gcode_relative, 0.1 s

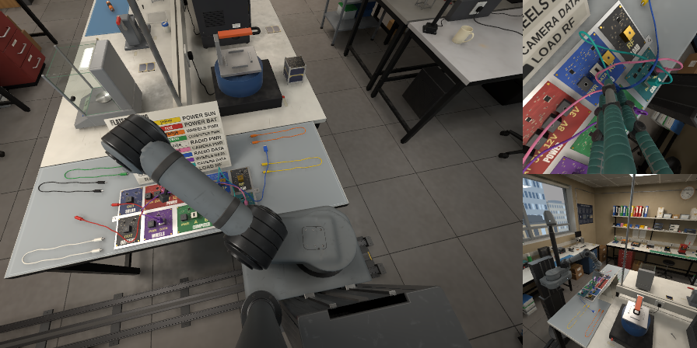R 377 316 941, 3 -46 -89, 3 -89 46, 21. Base. Camera 4 158 1706, 46 -8 -89, -17 -98 0

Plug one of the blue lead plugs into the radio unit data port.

G91 G1 X4.1 Y-1.1 Z-1.2 A0.0 B0.0 C0.0 S16.1
